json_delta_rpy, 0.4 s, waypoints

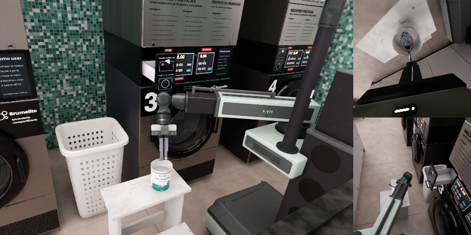R 259 590 696, -44 18 -88, -37 -93 0, 7. Camera -522 1054 1331, 75 -50 -43, -52 -85 8

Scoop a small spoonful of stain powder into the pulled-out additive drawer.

{"arm": {"position": {"x": 0.1, "y": 0.0, "z": 3.4}, "rotation": {"roll": -0.1, "pitch": -0.3, "yaw": 0.0}, "grip": 0.00}}
